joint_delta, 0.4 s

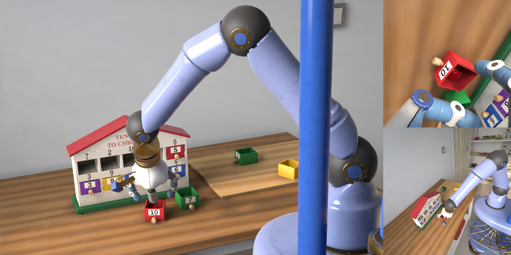R joints -69 31 -17 109 -23 37 88, 402 326 59, 37 -14 -92, 89 -24 39, 66, tips 0 29 102, 41 23 147, -41 23 147. Torso joints 475. Base. Camera -856 625 683, 90 -29 -32, -32 -95 -5

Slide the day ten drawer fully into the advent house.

R467510473495496505578501t500500500i500500500m499500501 B500500500
